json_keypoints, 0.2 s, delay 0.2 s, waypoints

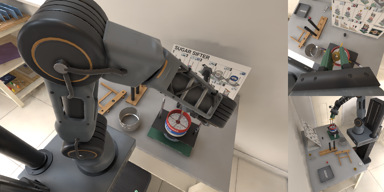R 347 -234 308, 62 35 -71, 49 -87 0, 22. Base. Camera -36 -217 741, 57 25 -78, 45 -89 5
{"arm": {"points": [273.2, -275.5, 393.2, 336.8, -215.3, 308.4, 357.5, -251.9, 308.4]}, "base": [0.0, 0.0, 0.000]}

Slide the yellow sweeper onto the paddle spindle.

{"arm": {"points": [272.4, -274.3, 387.9, 342.3, -224.8, 303.3, 351.9, -242.3, 303.4]}, "base": [0.0, 0.0, -0.001]}
